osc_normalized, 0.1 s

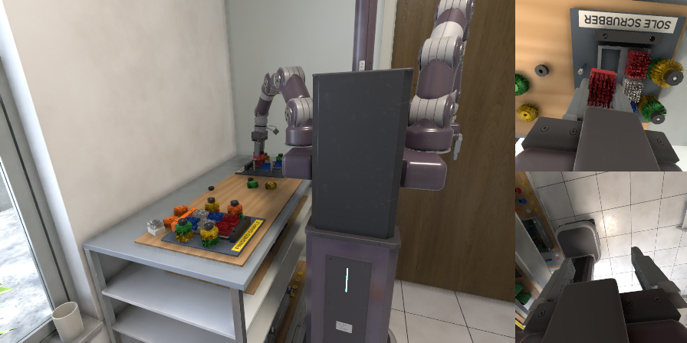R 307 -277 191, 0 0 -100, 0 -100 0, 94. L 462 528 123, 0 12 -99, 99 -11 -1, 38. Base. Camera -877 -32 494, 87 38 -31, 38 -92 -5

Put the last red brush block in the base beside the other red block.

[0.001, 0.002, 0.000, 0.000, 0.000, 0.000, -1.00, 0.027, 0.034, -0.070, -0.002, -0.001, 0.042, 0.40, 0.000, 0.000, 0.000]
